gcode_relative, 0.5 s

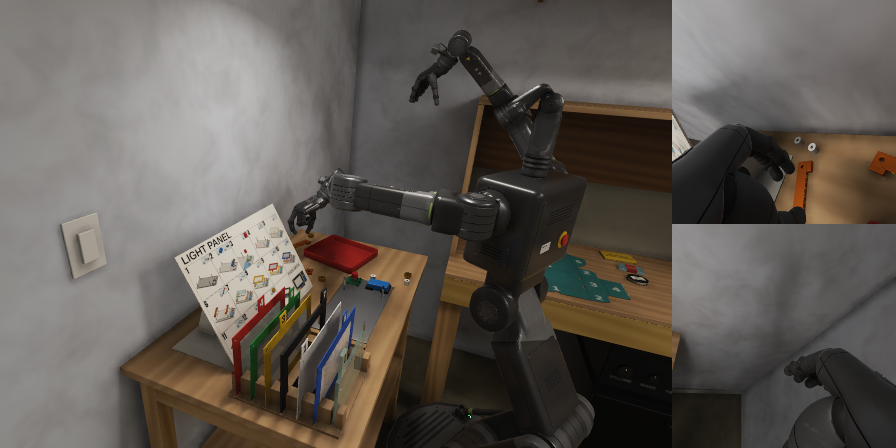R 520 -162 574, 0 0 -100, 100 0 0, 96, tips 15 -12 123, 21 106 124, 4 106 125, -13 107 122, -28 104 102. L 598 321 123, 0 15 -99, -25 -96 -15, 34, tips 15 -23 125, 24 -71 126, 6 -72 125, -9 -40 66, -21 -39 60. Base. Camera -434 1021 656, 71 -59 -37, -62 -78 6

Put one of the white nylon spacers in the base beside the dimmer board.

T1 G91 G1 X0.1 Y-0.2 Z0.0
T2 G91 G1 X33.5 Y95.2 Z-39.5 A-0.4 B-1.0 C-0.3 S29.2
T2 M100 (thumb) 0.1 -2.2 -0.5
T2 M100 (index) 0.0 2.0 0.5
T2 M100 (middle) 0.0 -0.1 -0.5
T2 M100 (ring) -1.0 0.0 -0.1
